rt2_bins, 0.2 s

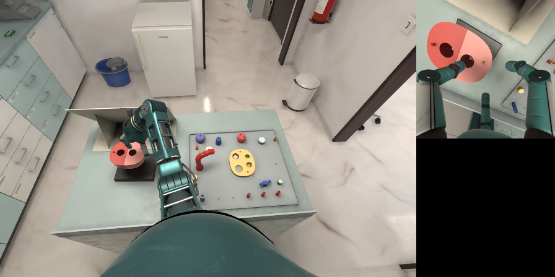R 567 224 1040, 2 11 -99, -11 -99 -12, 85, tips 0 -51 153, 44 25 153, -44 25 152. Base. Head -5 54. Camera 102 -6 1722, 58 -5 -81, -9 -100 0

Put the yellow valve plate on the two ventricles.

0 138 101 139 127 131 108 52 128 118 128 136 132 128 120 133 128 128 128 128 128 128
